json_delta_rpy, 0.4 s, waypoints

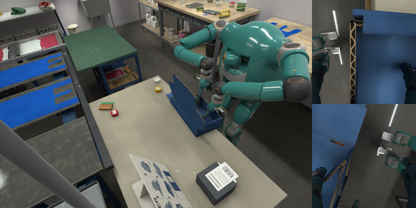R 349 -12 56, -1 0 -100, -96 -28 1, 126, tips 0 -76 145, 12 74 146, -12 74 146. L 412 135 11, 6 -4 -100, 99 -12 6, 126, tips 0 75 145, 12 -75 147, -12 -75 146. Base. Camera 979 591 817, -31 -65 -69, -86 50 -9

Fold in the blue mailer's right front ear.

{"right": {"position": {"x": -6.9, "y": 8.7, "z": -1.6}, "rotation": {"roll": 0.1, "pitch": 0.1, "yaw": 0.2}, "thumb": {"thumb_x": 0.0, "thumb_y": 0.6, "thumb_z": 0.4}, "index": {"index_x": 0.0, "index_y": -0.3, "index_z": -0.3}, "middle": {"middle_x": 0.0, "middle_y": -0.1, "middle_z": 0.1}}, "left": {"position": {"x": -5.8, "y": 3.4, "z": -18.8}, "rotation": {"roll": 1.1, "pitch": 6.1, "yaw": -0.3}, "grip": 0.93, "thumb": {"thumb_x": 0.0, "thumb_y": -19.3, "thumb_z": 5.6}, "index": {"index_x": 0.0, "index_y": -0.2, "index_z": 0.0}, "middle": {"middle_x": 0.0, "middle_y": 0.3, "middle_z": 0.1}}, "base": {"forward": 0.0, "left": -0.1, "turn_left": 0.0}}
